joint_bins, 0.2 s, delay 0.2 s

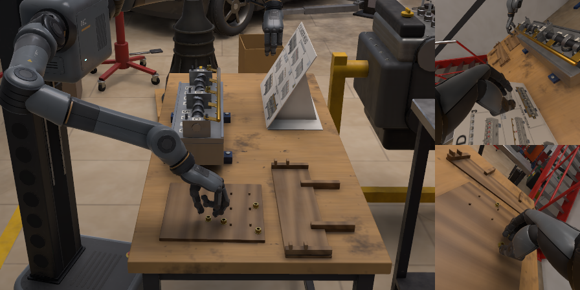R joints 30 81 -53 98 63 -33 27, 599 -409 45, 0 0 -100, 99 16 0, 21, tips 17 28 124, 25 65 125, 6 66 124, -13 41 67. L joints 61 73 -48 77 119 -79 -60, 620 340 235, 1 0 -100, -27 96 0, 20, tips 17 -29 123, 25 -65 125, 6 -65 124, -13 -40 67. Torso joints 676. Base. Camera 927 -1641 865, -21 87 -45, 97 24 0

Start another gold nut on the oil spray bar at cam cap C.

128 126 128 126 127 129 128 56 128 128 128 128 128 128 128 128 128 128 128 128 128 128 128 128 128 128 128 54 128 128 128 128 128 128 128 128 128 128 128 128 128 128 128 128
